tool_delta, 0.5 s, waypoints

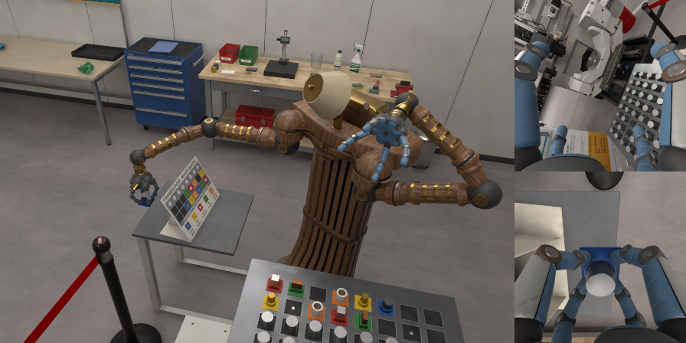R -573 1405 1565, 0 100 0, -54 0 84, 48, tips 0 -34 178, 35 0 178, 0 33 178, -33 0 178. L 397 690 1011, -58 28 -76, -73 22 64, 195, tips 0 110 179, 110 0 179, 0 -110 179, -110 0 179. Base. Camera 2346, 2 61 79, 100 -3 0

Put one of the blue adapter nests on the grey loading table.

R412576577500500500485t500520490i471498484m502474486r524498488 L500499500500500500500 B500500500
